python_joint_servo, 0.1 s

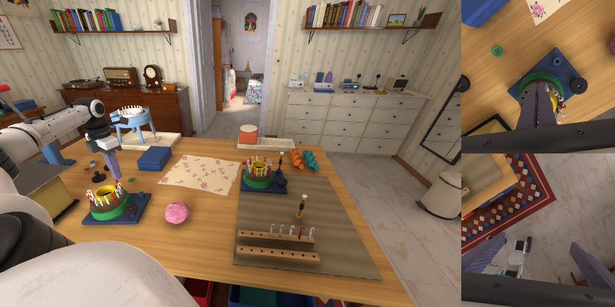R joints 129 46 -101 93 -62 107 -132, 432 -250 384, 0 0 -100, 0 -100 0, 128. L joints 102 104 -99 62 86 -91 -29, 208 761 138, 0 0 -100, 22 -98 0, 3. Torso joints 380. Base. Head 46 32. Camera 133 64 572, 59 61 -52, 72 -70 0
right.servo_j([2.257, 0.805, -1.754, 1.616, -1.078, 1.862, -2.301])
right.gripper.move(0.128)
left.servo_j([1.784, 1.814, -1.722, 1.087, 1.496, -1.596, -0.501])
left.gripper.move(0.003)
torso.move(0.380)
base.move(0.000, 0.000, 0.000)
head.move(0.798, 0.551)

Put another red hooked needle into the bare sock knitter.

left.servo_j([1.781, 1.813, -1.737, 1.087, 1.506, -1.581, -0.501])
left.gripper.move(0.000)
head.move(0.796, 0.553)
